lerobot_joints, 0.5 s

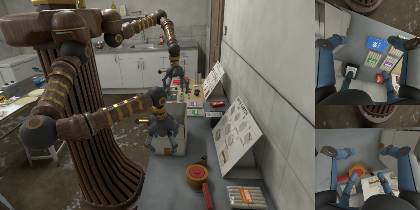R joints 86 70 -101 127 78 -83 -2, 483 -325 962, 0 26 -97, 70 69 18, 104, tips 0 -62 179, 62 0 179, 0 62 179, -62 0 179. L joints 56 104 -113 133 85 -63 50, 493 237 1011, 0 -1 -100, -91 42 0, 157, tips 0 89 179, 88 0 179, 0 -88 179, -88 0 179. Torso joints 412. Base. Camera 629 -1102 1544, -18 88 -43, 98 17 -7
{"right_j1.pos": 85.5, "right_j2.pos": 69.6, "right_j3.pos": -101.4, "right_j4.pos": 127.5, "right_j5.pos": 77.9, "right_j6.pos": -83.4, "right_j7.pos": -2.4, "right_grip.pos": 53, "right_thumb_x.pos": 0.0, "right_thumb_y.pos": -62.1, "right_thumb_z.pos": 178.9, "right_index_x.pos": 61.9, "right_index_y.pos": 0.0, "right_index_z.pos": 178.6, "right_middle_x.pos": 0.3, "right_middle_y.pos": 61.9, "right_middle_z.pos": 179.0, "right_ring_x.pos": -61.9, "right_ring_y.pos": -0.2, "right_ring_z.pos": 178.8, "left_j1.pos": 56.3, "left_j2.pos": 104.3, "left_j3.pos": -113.4, "left_j4.pos": 132.9, "left_j5.pos": 84.9, "left_j6.pos": -62.7, "left_j7.pos": 49.9, "left_grip.pos": 80, "left_thumb_x.pos": 0.0, "left_thumb_y.pos": 88.6, "left_thumb_z.pos": 179.0, "left_index_x.pos": 87.7, "left_index_y.pos": 0.4, "left_index_z.pos": 179.0, "left_middle_x.pos": 0.1, "left_middle_y.pos": -88.0, "left_middle_z.pos": 179.2, "left_ring_x.pos": -88.0, "left_ring_y.pos": 0.0, "left_ring_z.pos": 179.4, "t1.pos": 411.6, "forward.pos": 0.0, "left.pos": 0.0, "turn_left.pos": 0.0}

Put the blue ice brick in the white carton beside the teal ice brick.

{"right_j1.pos": 85.5, "right_j2.pos": 69.6, "right_j3.pos": -101.5, "right_j4.pos": 127.4, "right_j5.pos": 77.8, "right_j6.pos": -83.4, "right_j7.pos": -2.4, "right_grip.pos": 53, "right_thumb_x.pos": 0.0, "right_thumb_y.pos": -61.9, "right_thumb_z.pos": 178.8, "right_index_x.pos": 61.7, "right_index_y.pos": 0.0, "right_index_z.pos": 178.7, "right_middle_x.pos": 0.3, "right_middle_y.pos": 61.9, "right_middle_z.pos": 178.9, "right_ring_x.pos": -61.7, "right_ring_y.pos": -0.2, "right_ring_z.pos": 178.7, "left_j1.pos": 57.4, "left_j2.pos": 95.3, "left_j3.pos": -127.6, "left_j4.pos": 125.0, "left_j5.pos": 70.9, "left_j6.pos": -56.5, "left_j7.pos": 32.1, "left_grip.pos": 81, "left_thumb_x.pos": 0.0, "left_thumb_y.pos": 89.1, "left_thumb_z.pos": 178.9, "left_index_x.pos": 88.2, "left_index_y.pos": 0.4, "left_index_z.pos": 178.9, "left_middle_x.pos": 0.1, "left_middle_y.pos": -88.4, "left_middle_z.pos": 179.1, "left_ring_x.pos": -88.4, "left_ring_y.pos": 0.0, "left_ring_z.pos": 179.3, "t1.pos": 412.5, "forward.pos": 0.1, "left.pos": 0.0, "turn_left.pos": 0.0}
